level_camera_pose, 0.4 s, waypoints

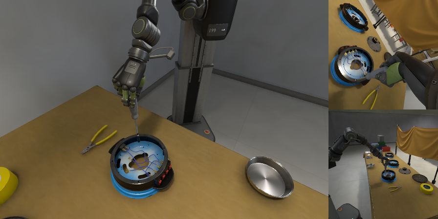R -98 323 409, -16 99 1, -31 -4 -95, 17, tips 21 33 112, 25 66 113, 8 65 114, -12 41 61, -26 46 51. Camera 579, 1 66 75, 100 -2 0
R476581352484599501469496405017t500500500i500500500m500500500r500500500l500500500

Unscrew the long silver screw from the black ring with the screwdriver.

R476583353485599504463498407002t502537480i498480494m497481493
